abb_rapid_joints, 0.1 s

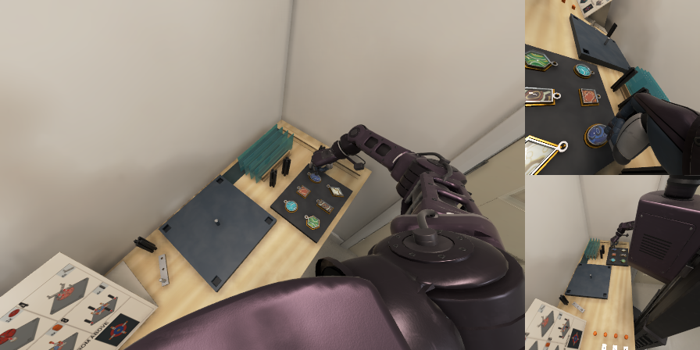R joints 35 54 -52 54 113 -63 -97, 443 -355 904, -1 1 -100, 31 95 0, 0, tips 17 37 67, 14 40 105, 5 37 62, -8 33 56, -19 32 50. Torso joints 847. Base. Camera 117 -26 1553, 50 -17 -85, -33 -95 0
MoveAbsJ [34.6,54.0,-52.4,54.2,113.0,-63.3,-96.8], vmax, fine, tool0;
g_MoveTo 0.0;
Set_thumb [17.5,36.7,67.5];
Set_index [14.4,40.5,104.7];
Set_middle [4.9,36.6,62.4];
Set_ring [-8.4,33.4,55.9];
Set_little [-18.5,32.3,50.5];
Set_torso [846.6];
Set_base [0.0,0.0,0.0];

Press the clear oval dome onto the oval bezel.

MoveAbsJ [34.5,53.6,-52.3,53.7,112.9,-62.9,-97.3], vmax, fine, tool0;
Set_thumb [17.5,36.8,67.2];
Set_index [14.4,40.8,104.8];
Set_middle [5.6,36.7,62.9];
Set_ring [-8.3,33.2,55.8];
Set_little [-18.5,32.3,50.4];
Set_base [0.1,-0.1,0.0];
